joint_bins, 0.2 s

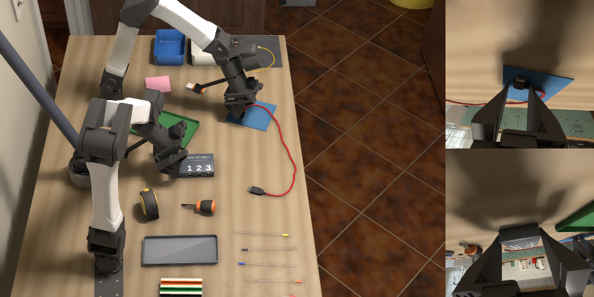R joints 70 12 118 37 126 68, 241 -3 870, 62 -2 -79, 4 100 0, 75. L joints 14 19 107 30 85 -11, 445 193 870, 37 -19 -91, 44 90 -1, 38. Camera 224 -1204 2232, 8 67 -73, 99 -11 2

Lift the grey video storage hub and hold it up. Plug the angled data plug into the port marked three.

128 128 128 128 128 128 255 128 128 128 128 128 128 129
